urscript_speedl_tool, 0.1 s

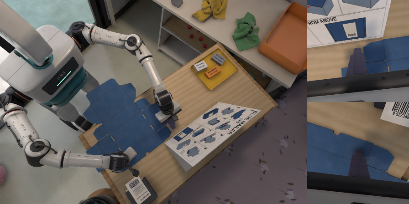R -71 1082 28, 15 98 12, -70 19 -69, 0. L 159 1057 192, 28 90 -34, -80 2 -60, 0. Base. Camera 1113, 4 95 30, 100 -5 0

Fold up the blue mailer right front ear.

speedl(in_tool([-0.002, 0.004, 0.022, 0.00, 0.00, 0.00]), a=5) # right
rq_move(255) # right
speedl(in_tool([-0.010, -0.001, 0.021, 0.00, 0.00, 0.00]), a=5) # left
rq_move(255) # left
set_base([0.000, 0.000, 0.00])
